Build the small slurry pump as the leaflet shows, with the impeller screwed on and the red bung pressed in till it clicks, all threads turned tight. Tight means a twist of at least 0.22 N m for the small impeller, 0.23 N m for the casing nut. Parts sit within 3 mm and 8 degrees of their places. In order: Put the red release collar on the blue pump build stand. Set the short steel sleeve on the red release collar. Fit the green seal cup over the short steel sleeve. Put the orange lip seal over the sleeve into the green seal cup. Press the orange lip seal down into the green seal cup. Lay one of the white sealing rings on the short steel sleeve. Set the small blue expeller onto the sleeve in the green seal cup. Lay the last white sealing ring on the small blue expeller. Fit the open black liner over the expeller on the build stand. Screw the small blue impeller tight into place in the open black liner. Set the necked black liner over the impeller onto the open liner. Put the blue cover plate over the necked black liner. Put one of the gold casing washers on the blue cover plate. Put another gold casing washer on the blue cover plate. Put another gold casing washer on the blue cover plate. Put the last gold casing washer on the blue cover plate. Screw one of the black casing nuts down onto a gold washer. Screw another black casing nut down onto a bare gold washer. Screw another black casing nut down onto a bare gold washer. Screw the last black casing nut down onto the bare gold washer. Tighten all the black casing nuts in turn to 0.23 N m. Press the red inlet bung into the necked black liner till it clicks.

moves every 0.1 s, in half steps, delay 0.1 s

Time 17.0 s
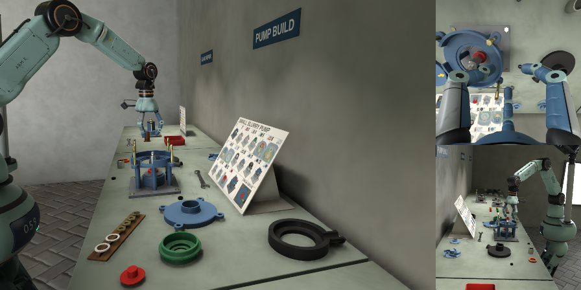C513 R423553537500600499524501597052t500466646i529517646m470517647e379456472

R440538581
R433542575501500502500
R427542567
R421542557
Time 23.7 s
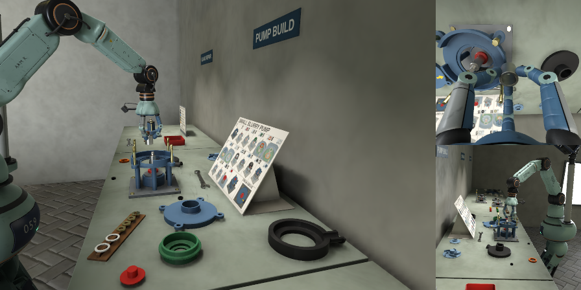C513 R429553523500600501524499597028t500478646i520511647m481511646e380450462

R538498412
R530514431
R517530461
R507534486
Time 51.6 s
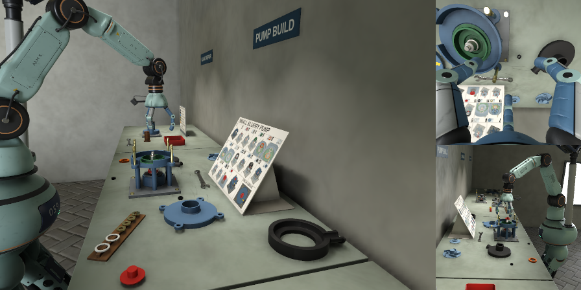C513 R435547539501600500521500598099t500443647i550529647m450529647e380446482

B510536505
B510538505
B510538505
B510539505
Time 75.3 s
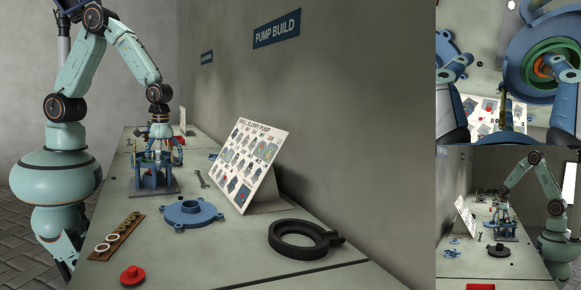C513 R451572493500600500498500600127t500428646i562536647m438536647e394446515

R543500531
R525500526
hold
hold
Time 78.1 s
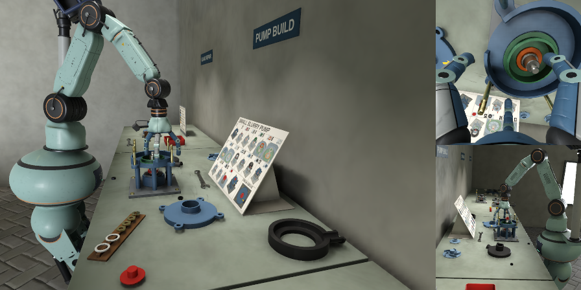C513 R444565502500600500498500600127t500428646i562536646m438536647e385440520

R500480500
hold
hold
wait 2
R492490497t500512500i489494500m510494500
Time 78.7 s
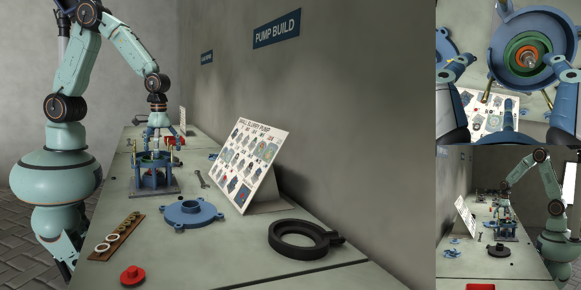C513 R444563502500600500498500600127t500428646i562536646m438536647e383439520

R481482493
R459482484500502500500i490494500m510494500
R438488471t500505500i490494500m510494500
R432498448500504500500t500504500i489494500m511494500
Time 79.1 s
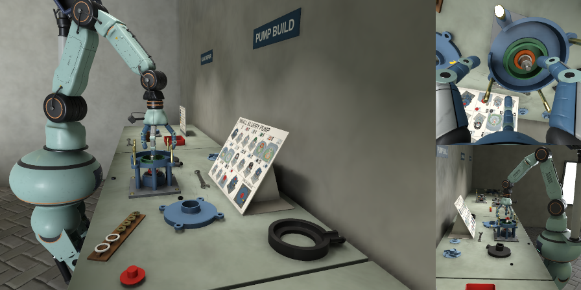C513 R438559499500600500498500600104t500440646i551530646m448530647e376436521

R439510425500504500500t500504500i489494500m510494500
R459518407501504502500t500506500i490494497m510494498
R477520398498504501500t500508500i490494493m510494494
R490524394498506501500t500509500i490494490m510494491
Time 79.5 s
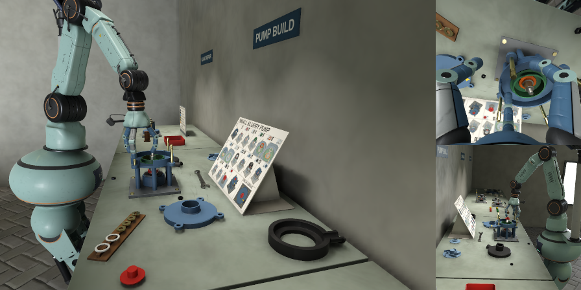C513 R426562482500600501501499600081t500445646i539523645m460523646e375437514

R499524390498506501500t500509500i489493489m512494488
R504526390498504501500t500512494i491495492m510495491
R508526390498504501500t500512491i496498496m504498495
R509526392498504501500t500512488i497499498m502498498
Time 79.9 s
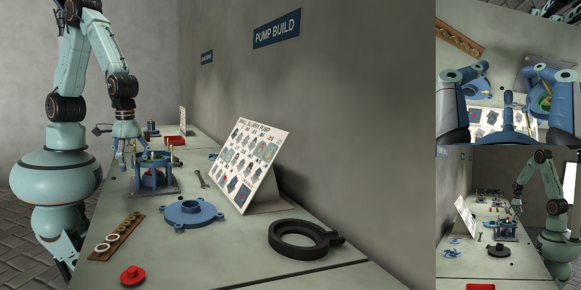C513 R425567459500600501505499600052t500459644i526515633m474515634e383443500

R509526392497504499500t500511491i499499499
R511524391497506499500t500505500i496497498m504497498
R511524391t500496504i500499500m501500500
R511526391498504501500t500498500
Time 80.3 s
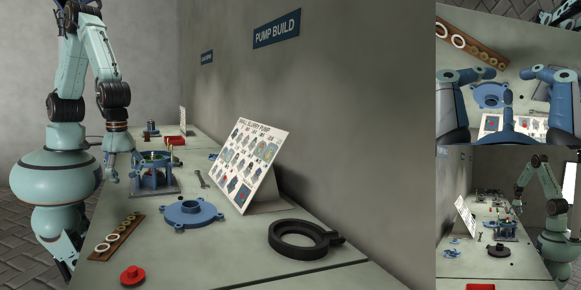C513 R427572435500600501509499600041t500470636i524514632m476514632e388453484

R510526394498506501500t500502496
R510530394497506499500t500505495
R509532396497504499500t500501498i498499499m502499499
R508536404497504499500t500502499i494497498m506497498
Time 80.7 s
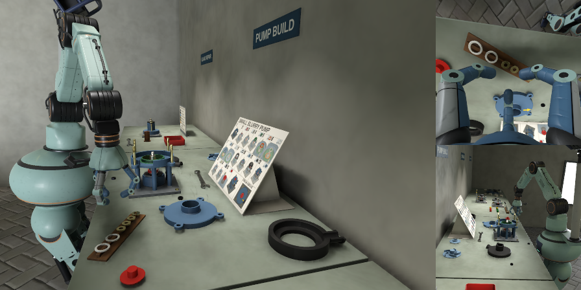C513 R429579412500600501512499599042t500470633i525514632m475514633e391466469

R507542411i500501500m499500500
R507544435499502498500m498501501
R506544460499502498500
R502532481i502501501
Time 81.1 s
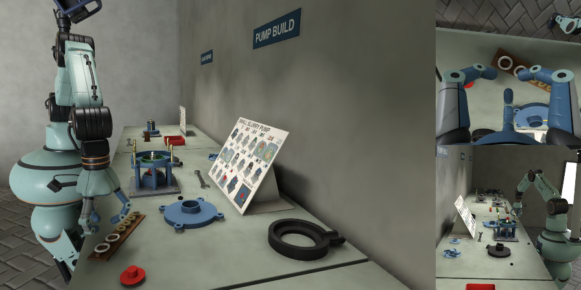C513 R430588395500600501514499599040t500471633i523514632m476514632e392481459

R500520496
R500510500
hold
hold
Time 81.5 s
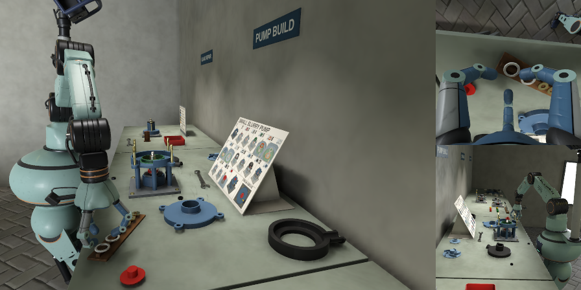C513 R430592394500600500515500599041t500472633i525514633m475514633e393483458

hold
hold
R498508505
R493518510499502503500
R494530507
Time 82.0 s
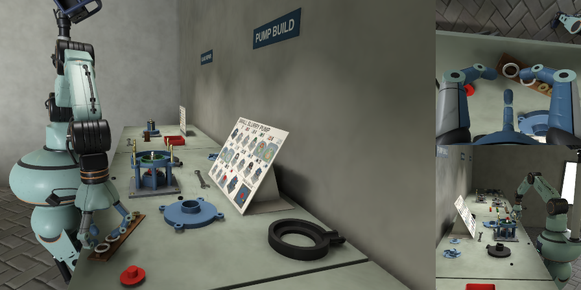C513 R429594395500600500515500599041t500472633i525514633m475514633e393483458

R499536503
R500530500
R500518500
R500508500
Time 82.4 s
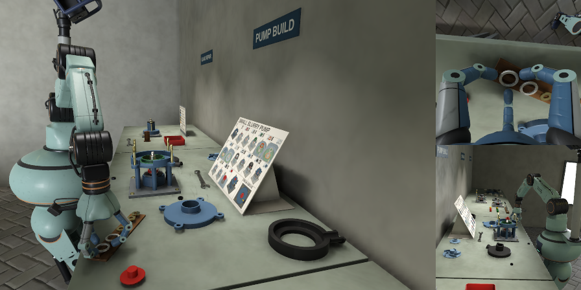C513 R429600395499600500516500599041t500472633i525514633m475514633e394486457

hold
hold
Rt500505500i496497500m504497500
hold
Rt500505500i496497500m505497500
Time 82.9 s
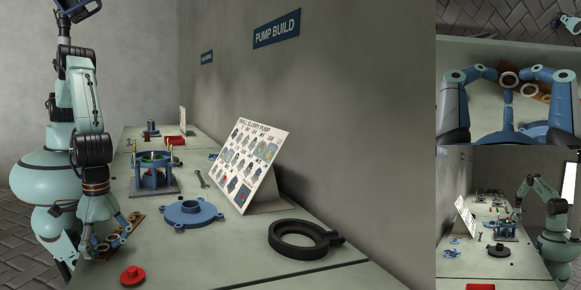C513 R429600395499600500516500599035t500475632i522513633m477513633e394486457

Rt500503500i495498500m505498500
Rt500502500i495498500m505498500
Rt500499501i500501500m500500499
R500502500t500500499i497499498m503498498
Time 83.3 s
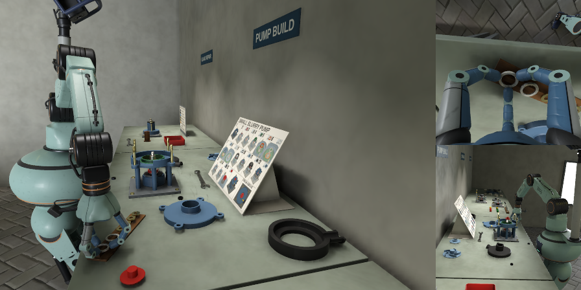C513 R429600395499600500516500599030t500477633i520511633m480511634e394486457

Rt500501498i495497496m506497496
Ri495497497
Rt500503499
Rm504498499
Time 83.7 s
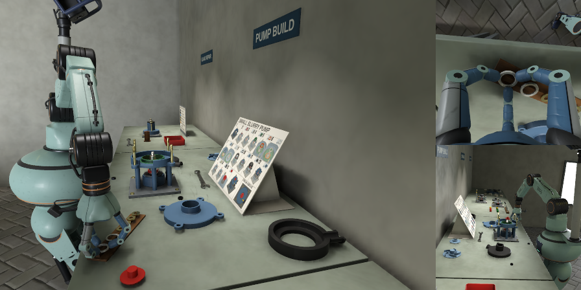C513 R429600395499600500516500599029t500477632i519511632m481511632e394486457

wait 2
R500496500m504497498
R500490500
R501478502
R501466506
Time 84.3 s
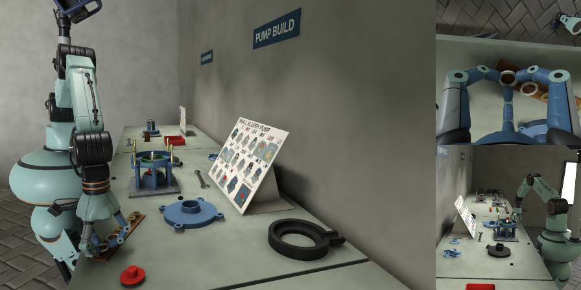C513 R429598395499600500516500599029t500477632i519511632m481510633e394484458

R507452521
R514442540500502500500
R522438562
R526442580502502499500
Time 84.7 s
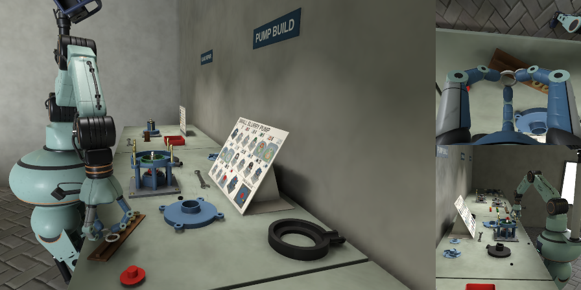C513 R431587401500600499516501599029t500477632i519511632m481510633e393473465

R530450592
R530458592501502502500
R529460595501502502500t500503498i497497499
R524462599502502499500
